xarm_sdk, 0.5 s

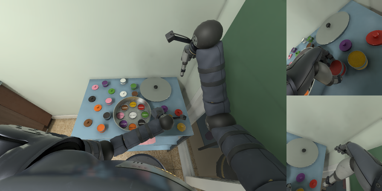R 574 -54 372, 0 0 -100, 100 0 0, 96, tips 15 -12 123, 21 106 124, 4 106 125, -13 107 122, -28 104 102. L 430 -3 33, 0 0 -100, -90 -43 0, 32, tips 15 -14 125, 15 -77 126, 6 -44 75, -10 -40 66, -21 -39 59. Base. Camera 119 19 719, 55 15 -82, 27 -96 0
right.set_servo_cartesian([573.8, -54.1, 371.9, -180.0, 0.0, 90.0])
right.set_gripper_position(850)
right.move_thumb(14.9, -12.0, 123.1)
right.move_index(21.1, 105.7, 124.2)
right.move_middle(3.9, 106.3, 125.3)
right.move_ring(-12.5, 106.7, 121.6)
right.move_little(-28.2, 104.4, 102.2)
left.set_servo_cartesian([430.5, -3.0, 32.8, -180.0, 0.1, -64.4])
left.set_gripper_position(280)
left.move_thumb(15.1, -13.5, 124.7)
left.move_index(15.3, -76.7, 125.6)
left.move_middle(6.1, -43.5, 74.6)
left.move_ring(-9.9, -40.3, 66.4)
left.move_little(-21.0, -39.3, 59.4)
base.move(0.0, 0.0, 0.0)

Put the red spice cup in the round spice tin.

right.set_servo_cartesian([573.8, -54.0, 371.8, -180.0, 0.0, 90.0])
left.set_servo_cartesian([430.4, -2.8, 45.2, -180.0, 0.1, -64.4])
left.set_gripper_position(119)
left.move_thumb(16.2, -34.3, 121.3)
left.move_index(17.1, -57.9, 122.1)
left.move_middle(6.1, -43.6, 69.2)
left.move_ring(-9.8, -40.2, 61.0)
left.move_little(-20.2, -39.4, 55.2)
